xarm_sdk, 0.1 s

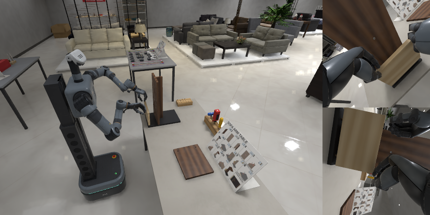R 512 -43 914, 57 -69 -45, 81 57 15, 10, tips 17 34 123, 25 60 124, 6 60 125, -14 61 121. L 549 142 934, 11 -4 -99, -95 30 -12, 10, tips 17 -34 124, 25 -61 125, 6 -60 124, -14 -60 121. Base. Camera 309 -1284 1799, 24 80 -56, 95 -30 -1
right.set_servo_cartesian([511.7, -42.6, 913.9, 161.7, 61.9, 108.9])
right.set_gripper_position(86)
right.move_thumb(16.7, 33.8, 123.5)
right.move_index(24.7, 60.1, 124.3)
right.move_middle(5.6, 59.9, 124.6)
right.move_ring(-13.8, 60.6, 121.1)
left.set_servo_cartesian([549.3, 141.7, 934.0, -173.3, -0.1, -107.3])
left.set_gripper_position(92)
left.move_thumb(17.1, -33.6, 123.8)
left.move_index(24.7, -60.6, 124.6)
left.move_middle(5.6, -60.3, 124.3)
left.move_ring(-13.8, -60.3, 120.7)
base.move(0.0, 0.0, 0.0)

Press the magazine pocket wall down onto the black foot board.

right.set_servo_cartesian([516.4, -38.3, 920.0, 163.4, 53.1, 108.3])
right.set_gripper_position(88)
right.move_thumb(16.9, 33.7, 123.6)
right.move_index(24.3, 60.3, 124.4)
right.move_middle(5.6, 60.1, 124.7)
right.move_ring(-14.1, 60.5, 121.1)
left.set_servo_cartesian([549.2, 141.6, 934.1, -173.3, -0.1, -107.3])
left.set_gripper_position(95)
left.move_thumb(17.1, -33.2, 123.9)
left.move_index(24.2, -60.8, 124.6)
left.move_middle(5.6, -60.5, 124.4)
left.move_ring(-13.8, -60.9, 120.7)
